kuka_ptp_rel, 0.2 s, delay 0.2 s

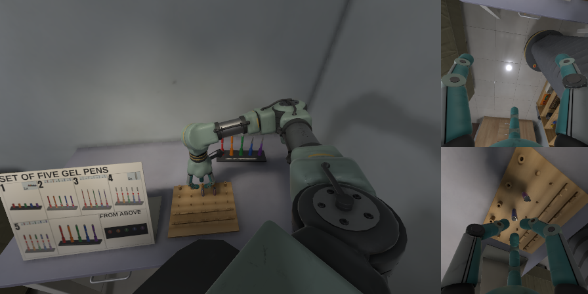R joints 73 58 -89 114 106 -97 -54, 427 -297 102, 0 1 -100, -77 64 0, 22, tips 0 -19 146, 17 9 146, -17 10 147. L joints 110 58 -82 126 -114 131 -66, 359 269 369, 0 0 -100, 0 -100 0, 142, tips 0 82 147, 71 -41 147, -71 -41 147. Torso joints 377. Base. Head -45 42. Camera 85 -59 668, 52 -52 -67, -71 -71 0

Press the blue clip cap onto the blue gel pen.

R: PTP_REL {A1 0.26, A2 -0.38, A3 -1.81, A4 -0.92, A5 -1.14, A6 1.76, A7 -0.96}
R: GRIP(21.5)
L: PTP_REL {A1 0.16, A2 -0.07, A3 -0.02, A4 -0.14, A5 0.04, A6 0.14, A7 -0.13}
SET_torso({t1 -1.1})
